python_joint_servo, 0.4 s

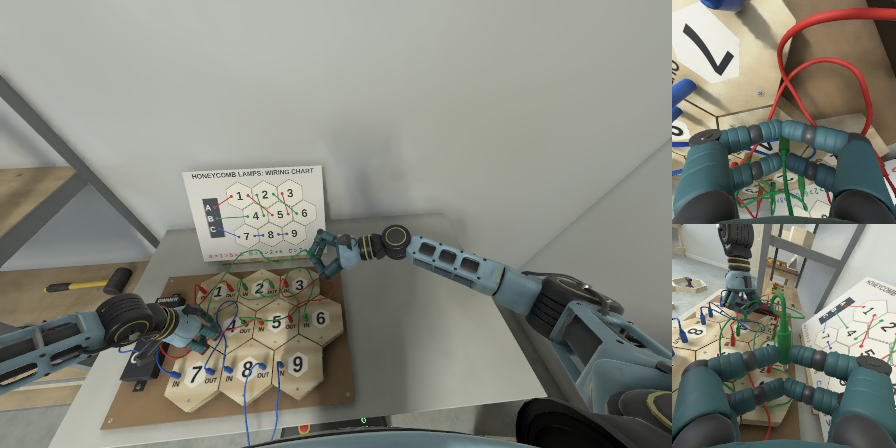R joints 43 41 -69 96 127 -35 -7, 454 35 185, 7 96 -28, 96 1 28, 5, tips 18 -10 107, 19 11 107, -19 5 107, -19 -5 107. L joints 67 88 -108 125 -116 42 89, 345 302 56, 20 -21 -96, 71 70 -1, 0, tips 19 4 110, 19 -7 111, -19 -8 109, -19 8 109. Torso joints 772. Base. Head -5 48. Camera 132 -5 670, 67 -6 -74, -9 -100 0
right.servo_j([0.755, 0.714, -1.196, 1.683, 2.222, -0.610, -0.119])
right.gripper.move(0.005)
right.move_thumb(0.018, -0.010, 0.107)
right.move_index(0.019, 0.011, 0.107)
right.move_middle(-0.019, 0.005, 0.107)
right.move_ring(-0.019, -0.005, 0.107)
left.servo_j([1.175, 1.531, -1.877, 2.179, -2.019, 0.726, 1.556])
left.gripper.move(0.000)
left.move_thumb(0.019, 0.004, 0.110)
left.move_index(0.019, -0.007, 0.111)
left.move_middle(-0.019, -0.008, 0.109)
left.move_ring(-0.019, 0.008, 0.109)
torso.move(0.772)
base.move(0.000, 0.000, 0.000)
head.move(-0.087, 0.837)

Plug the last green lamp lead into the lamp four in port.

right.servo_j([0.753, 0.714, -1.196, 1.683, 2.222, -0.610, -0.121])
right.gripper.move(0.000)
right.move_thumb(0.018, -0.004, 0.104)
right.move_index(0.020, -0.001, 0.099)
right.move_middle(-0.019, -0.004, 0.099)
right.move_ring(-0.019, 0.004, 0.099)
left.servo_j([1.174, 1.537, -1.878, 2.186, -2.028, 0.720, 1.559])
left.gripper.move(0.003)
left.move_thumb(0.019, 0.013, 0.109)
left.move_index(0.019, -0.013, 0.108)
left.move_middle(-0.019, -0.014, 0.108)
left.move_ring(-0.019, 0.013, 0.108)
